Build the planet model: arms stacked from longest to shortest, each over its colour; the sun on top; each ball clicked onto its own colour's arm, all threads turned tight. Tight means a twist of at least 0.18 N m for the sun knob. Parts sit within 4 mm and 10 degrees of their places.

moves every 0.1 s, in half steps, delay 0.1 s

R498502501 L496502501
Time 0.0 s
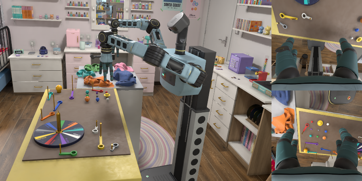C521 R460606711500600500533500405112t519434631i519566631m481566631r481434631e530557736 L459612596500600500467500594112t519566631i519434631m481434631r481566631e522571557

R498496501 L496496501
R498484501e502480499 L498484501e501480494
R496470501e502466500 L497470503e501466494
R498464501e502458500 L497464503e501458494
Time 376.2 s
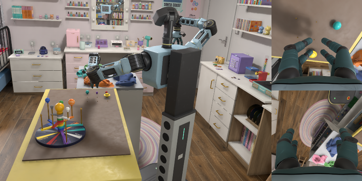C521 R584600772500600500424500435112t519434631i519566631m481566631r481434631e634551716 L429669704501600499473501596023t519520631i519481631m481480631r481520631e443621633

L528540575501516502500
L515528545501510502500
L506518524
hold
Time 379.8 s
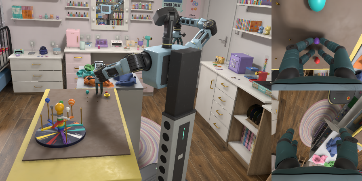C521 R584600772500600500424500435112t519434631i519566631m481566631r481434631e634551716 L433686715501600500484500599014t519515631i519484631m481489631r481510631e449624642

Lm500504500r500495500
Lm500504500
Lm500505500
Lt500495498i500505498m500504498r500495498
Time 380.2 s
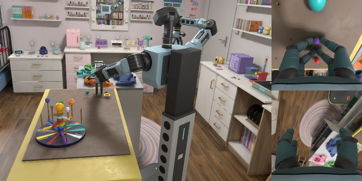C521 R584600772500600500424500435112t519434631i519566631m481566631r481434631e634551716 L433686715501600500484500599014t519515632i519485631m481492631r481506632e449624642

Lt500492497i500510496m500509495r500490495
Lt500494498i500507498m500506497r500493497
Li500507498
Lr500493497
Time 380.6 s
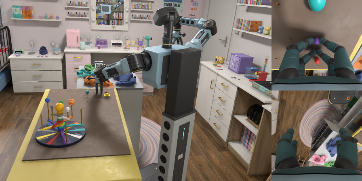C521 R584600772500600500424500435112t519434631i519566631m481566631r481434631e634551716 L433686715501600500484500599011t519513631i519486631m481493631r481505631e449624642

hold
Li500508497
Lm500507497
L500490502
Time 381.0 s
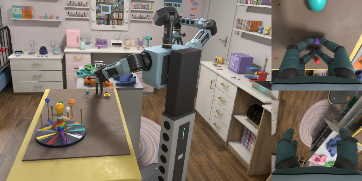C521 R584600772500600500424500435112t519434631i519566631m481566631r481434631e634551716 L433686715501600500484500599011t519513631i519486631m481493631r481505631e449624642

L500470500r500492496
L499442487500492500500t500495498i500508497
L496420468500478500500
L492416434498458500500t500494498i500509497m500508496r500491496
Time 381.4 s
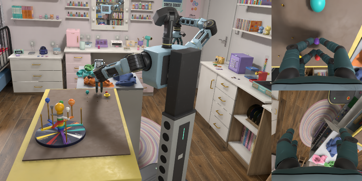C521 R584600772500600500424500435112t519434631i519566631m481566631r481434631e634551716 L433679714500600501481499598011t519513631i519486631m481493631r481505631e446622639

L489428398498438500500i500510496m500510495r500490495e458504392
L486446368498424500500t500493498i500512496m500511495r500489495
L484456353499418498500
L485460350497418497500t500493497
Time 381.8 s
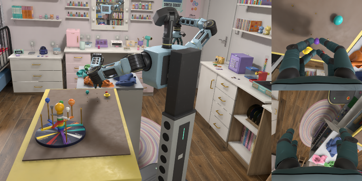C521 R584600772500600500424500435112t519434631i519566631m481566631r481434631e634551716 L431666696500600501447499585010t519513631i519486631m481493631r481504631e439623618

L485462350497420497500
L487462352497424497500
L485462351496426499500
L485462350496430499500
